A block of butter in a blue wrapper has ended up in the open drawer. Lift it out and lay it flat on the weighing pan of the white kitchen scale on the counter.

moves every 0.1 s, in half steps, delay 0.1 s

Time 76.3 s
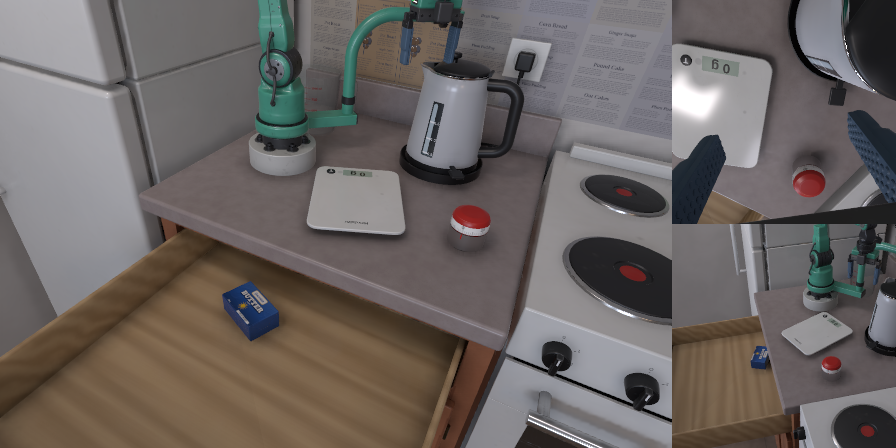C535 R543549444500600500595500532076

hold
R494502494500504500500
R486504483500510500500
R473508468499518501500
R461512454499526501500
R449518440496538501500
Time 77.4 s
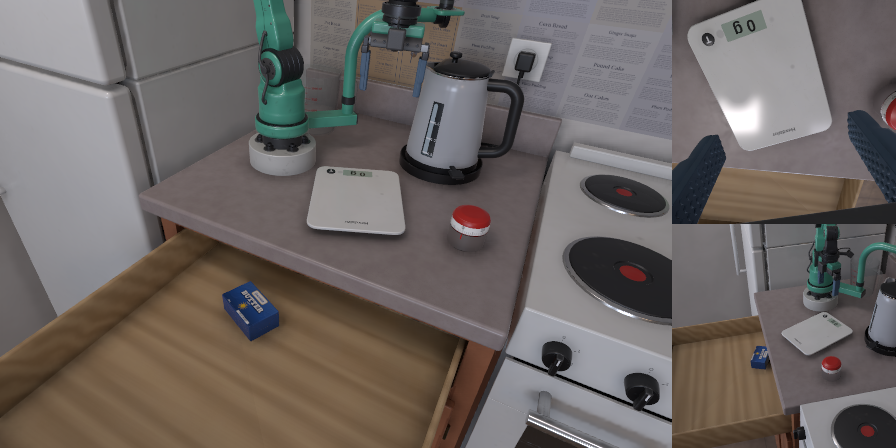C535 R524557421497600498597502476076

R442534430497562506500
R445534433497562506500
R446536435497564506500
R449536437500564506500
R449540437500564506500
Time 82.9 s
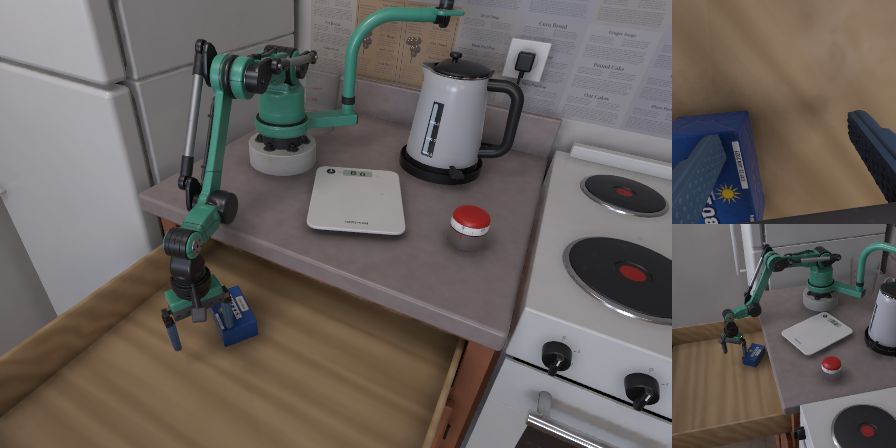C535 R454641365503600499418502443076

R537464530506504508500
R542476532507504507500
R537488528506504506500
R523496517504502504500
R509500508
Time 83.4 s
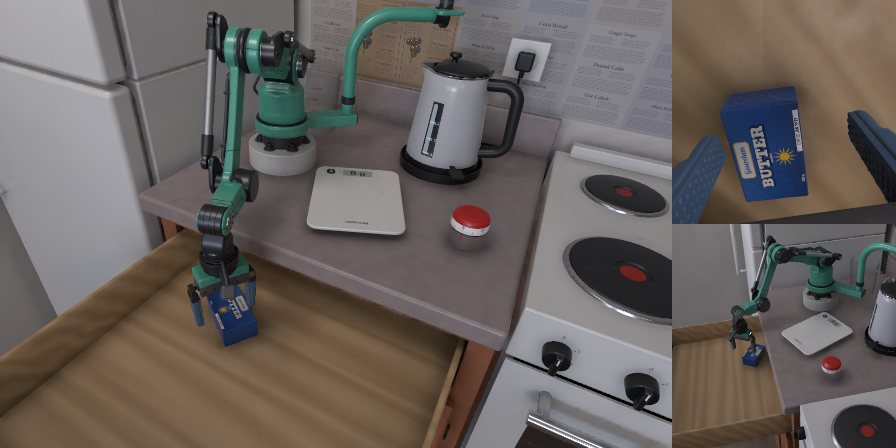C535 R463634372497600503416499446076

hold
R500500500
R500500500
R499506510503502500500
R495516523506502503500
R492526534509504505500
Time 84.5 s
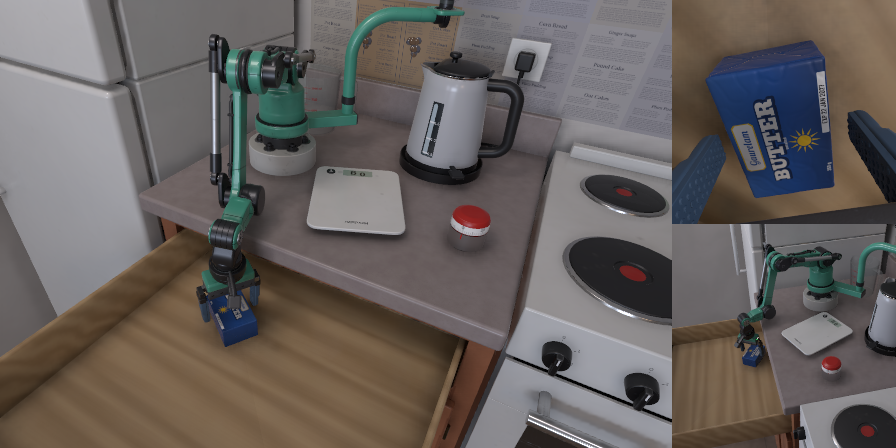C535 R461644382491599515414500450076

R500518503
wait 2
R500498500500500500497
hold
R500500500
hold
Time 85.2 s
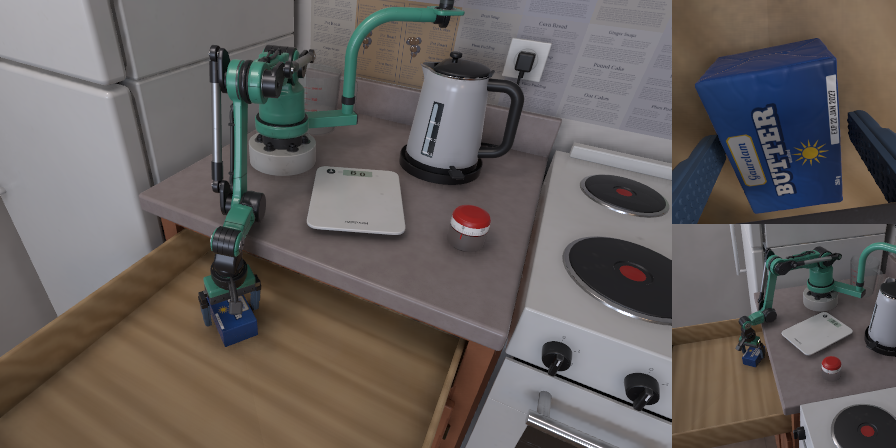C535 R461647382491598515414500450076

R500500500500500500497
hold
R500500500500500500497
hold
R500500500500500500497
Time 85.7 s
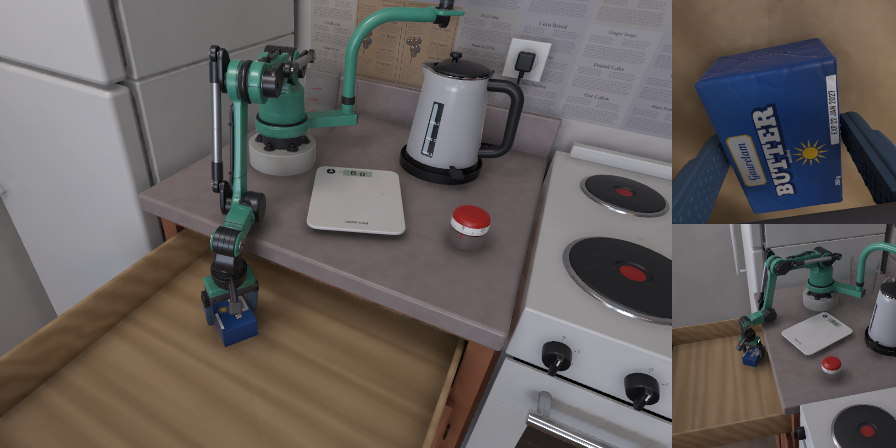C535 R461647382491598515414500450067

hold
R500500500500500500497
hold
R500500500500500500497
hold
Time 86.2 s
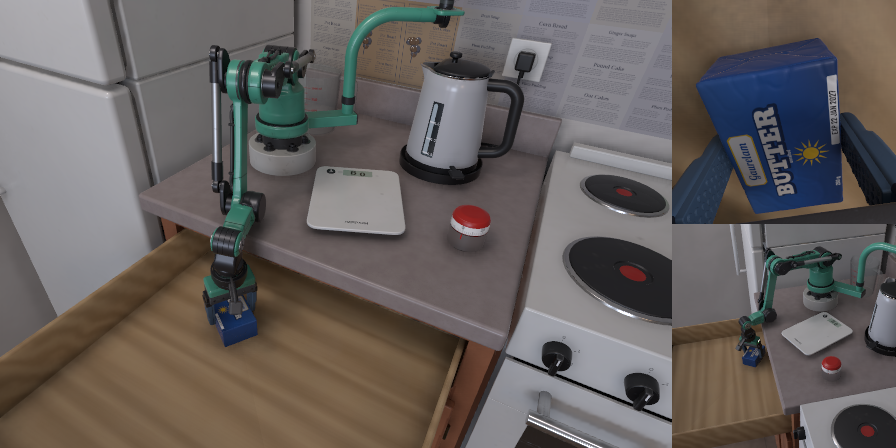C535 R461647382491598515414500450062

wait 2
R496482487
R491462475
R489438462
R489418454
R492404451
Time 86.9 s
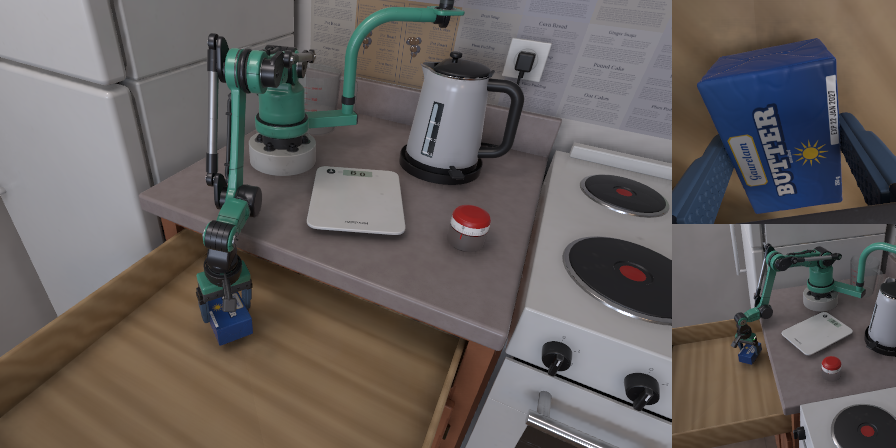C535 R460640377491598515414500450061

R495398453
R505394460
R514394471
R527398487500496500500
R538402501500488500500
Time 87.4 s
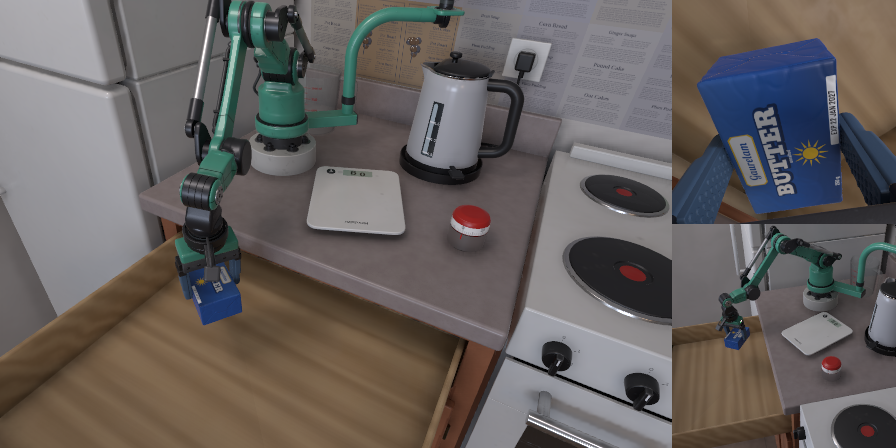C535 R460613367491598515413500450061

R553412520500478500500
R564420537500470500500
R572436552500462500500
R573450559500458500500
R576464568500456500500
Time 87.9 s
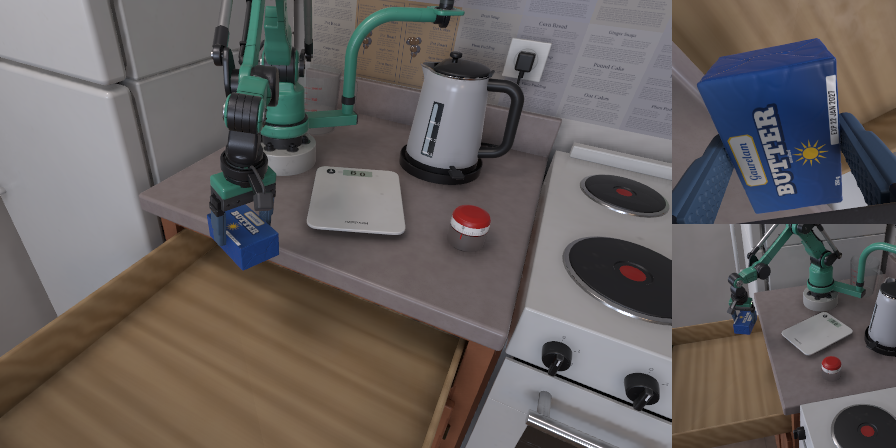C535 R475592373488598513426500433061

R578474575500456500500
R578486578500456500500
R578494578500454500500
R576502579501454499500
R577510582503456500500
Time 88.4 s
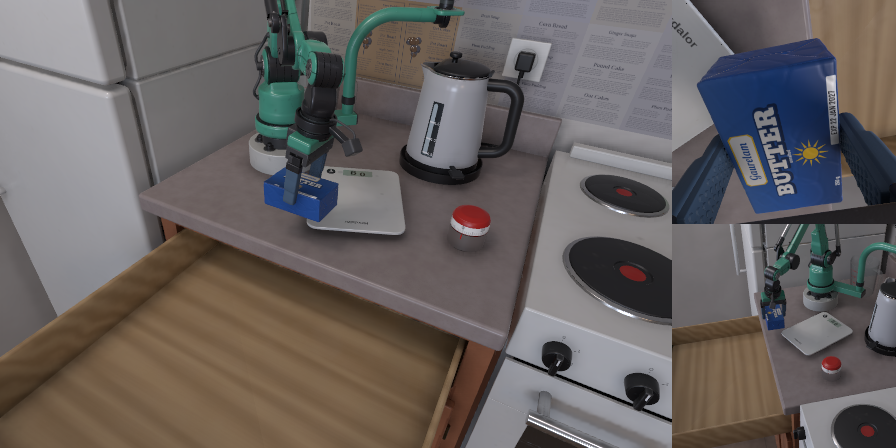C535 R494586392484598506458499409061

R574518579501462501500
R568526574500466500500
R558532564501474499500
R545536551501482499500
R529536533
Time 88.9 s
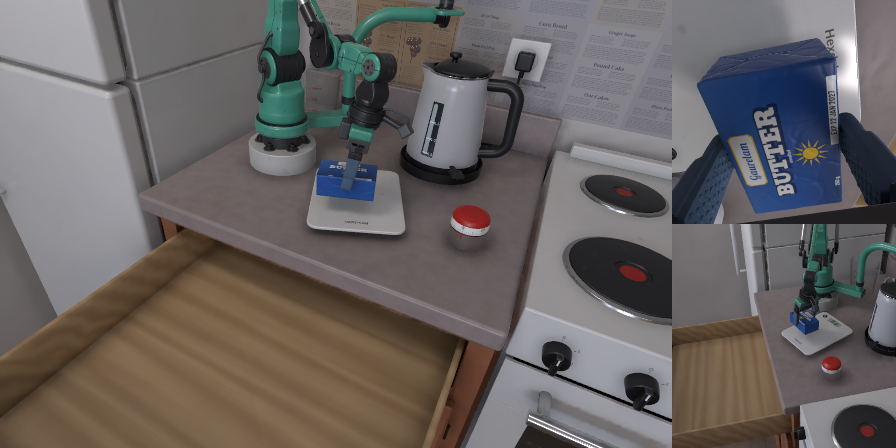C535 R512591411482598501490499400061

R514532517500496500500
R507520507
hold
hold
hold
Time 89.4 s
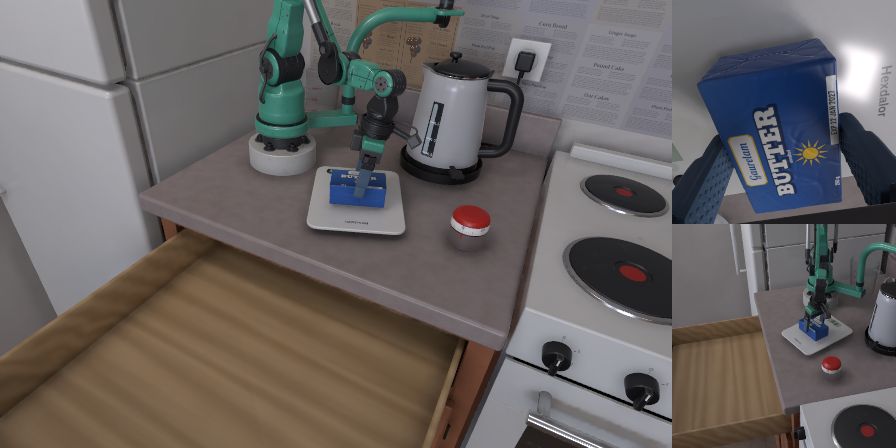C535 R516597416482598500495499400061

R500504500
R500510500500500500515
R500510500
hold
hold
hold
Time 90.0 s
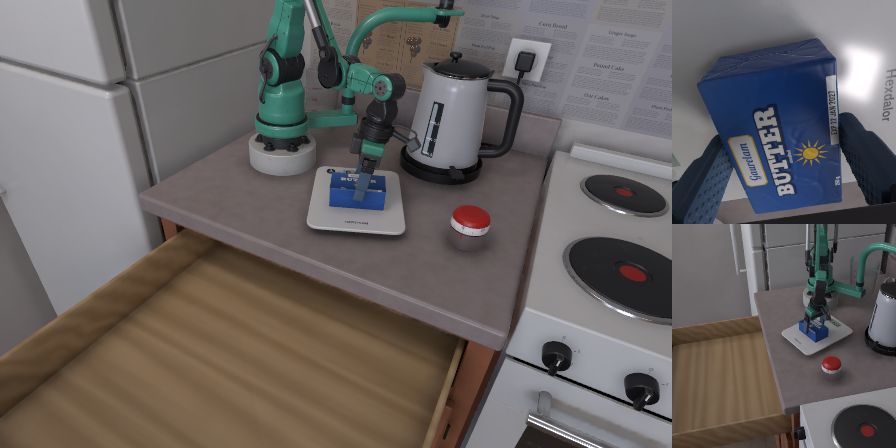C535 R516599416482598500495500400071

hold
R501496499
R501484499
R503468500
R508446500
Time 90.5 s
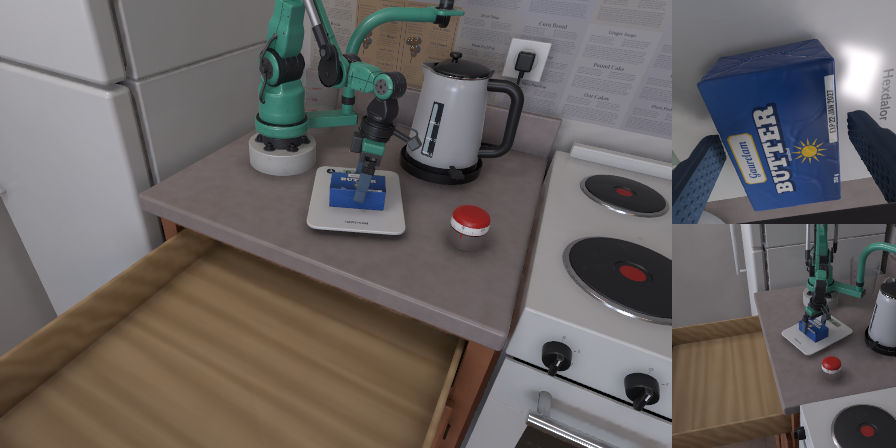C535 R516598416482598500495500400076

R514428500
R518420498
R520422500
R516436498
R508454500
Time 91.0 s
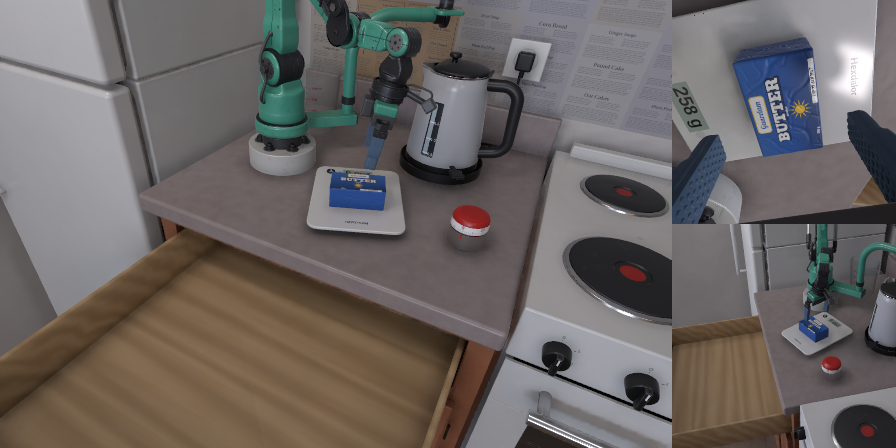C535 R520580416482598500495500400076

R506476500
hold
hold
hold
hold
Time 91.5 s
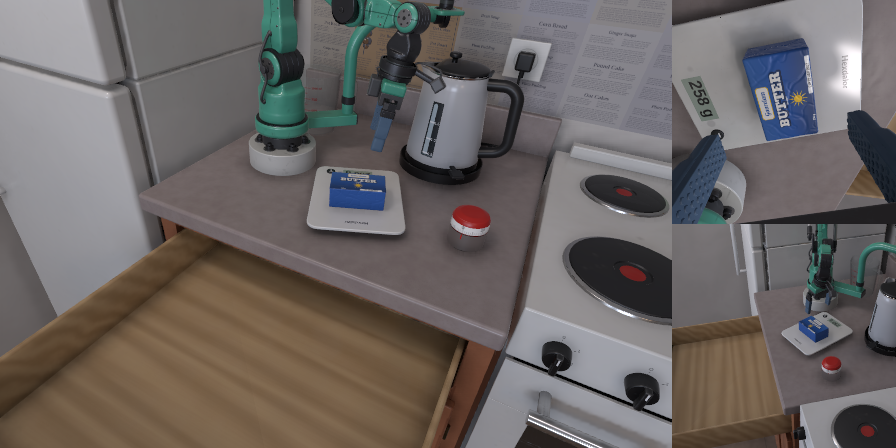C535 R521574416482598500495500400076

hold
hold
hold
hold
hold
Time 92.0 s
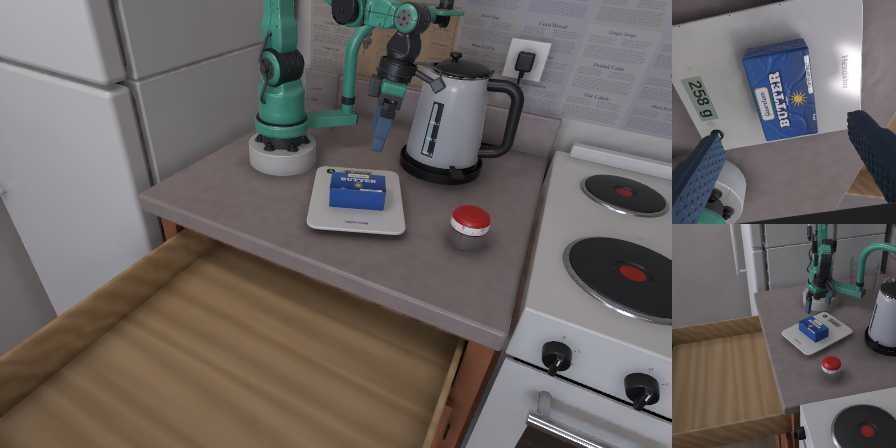C535 R521574416482598500495499400076

done
